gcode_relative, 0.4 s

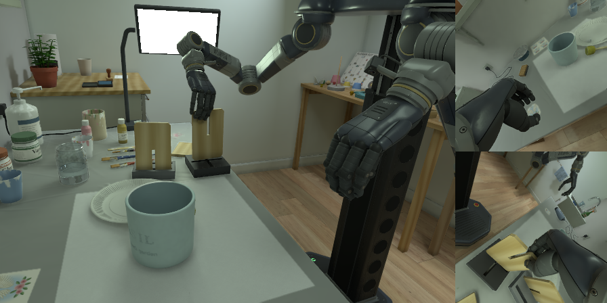R 445 -219 937, 14 5 -99, -22 98 1, 2, tips 15 38 124, 21 56 126, 3 54 125, -12 52 122, -27 51 109. L 376 362 981, 0 0 -100, -100 0 0, 29, tips 15 -25 124, 21 -69 125, 4 -69 125, -12 -70 122, -28 -72 109. Base. Camera 719 692 1196, -35 -86 -37, -93 36 5

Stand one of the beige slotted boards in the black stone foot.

T1 G91 G1 X0.4 Y0.8 Z-0.5 A0.4 B-0.5 C-3.4 S0.0
T2 G91 G1 X-0.3 Y-0.1 Z0.2 A0.0 B0.0 C0.0 S29.7
